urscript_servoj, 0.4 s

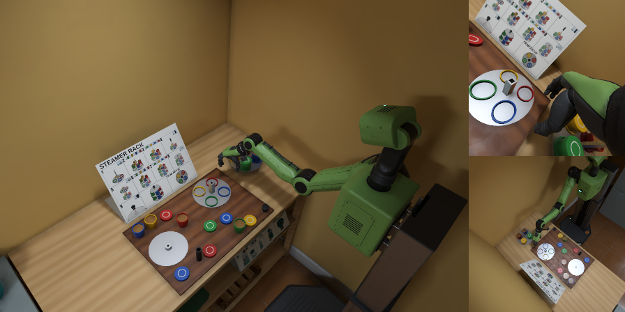R joints 44 -10 63 -71 -12, 695 -34 116, -1 0 -100, 96 30 -1, 68, tips 15 5 124, 24 89 125, 6 88 125, -10 40 66. Torso joints 719. Base. Camera -98 770 1259, 50 -53 -69, -70 -72 4
servoj([0.7593, -0.1819, 1.0925, -1.2308, -0.2161])
rq_move(74)
set_thumb([0.015, 0.005, 0.124])
set_index([0.024, 0.089, 0.125])
set_middle([0.006, 0.088, 0.125])
set_ring([-0.010, 0.040, 0.066])
set_torso([0.719])
set_base([0.000, 0.000, 0.0000])

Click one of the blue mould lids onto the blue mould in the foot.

servoj([0.7668, -0.1799, 1.0685, -1.2117, -0.2143])
rq_move(75)
set_index([0.024, 0.088, 0.125])
set_middle([0.006, 0.089, 0.125])
set_ring([-0.010, 0.041, 0.066])
set_base([-0.079, -0.002, 0.0622])
